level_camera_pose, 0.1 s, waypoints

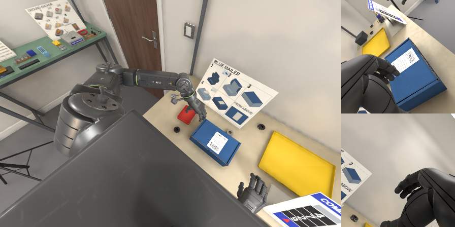R 302 519 -6, 54 59 61, 39 -81 44, 50, tips 13 8 104, 18 71 105, 4 70 105, -11 71 102, -23 73 92. L 124 533 293, -1 100 1, -81 -1 58, 70, tips 13 2 104, 18 -81 105, 3 -80 105, -10 -81 102, -23 -80 90. Base. Head 42 60. Camera 1600, 0 87 50, 100 0 0
R576630248554559561539419544050t500500500i500500500m500500500r500500500l500500500 L531633323499600501419499558070t500500500i500500500m500500500r500500500l500500500 B500500500 E500500

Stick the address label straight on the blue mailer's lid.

done
